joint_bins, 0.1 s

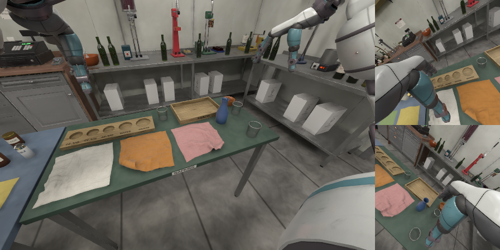R joints 27 75 53 108 82 -104 6, 497 -646 1207, 0 0 -100, 100 0 0, 119, tips 21 -14 152, 30 130 154, 6 130 155. L joints 117 21 -53 106 55 -115 65, 716 -18 1205, 0 0 -100, -100 0 0, 119, tips 22 14 152, 30 -130 154, 6 -130 154. Torso joints 384. Base. Head -35 39. Camera 223 -47 1345, 64 -44 -62, -57 -82 0

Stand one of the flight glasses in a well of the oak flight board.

128 128 128 128 128 128 128 255 128 128 128 128 128 128 128 128 128 128 128 128 128 128 128 128 255 128 128 128 128 128 128 128 128 128 128 146 119 117 128 128
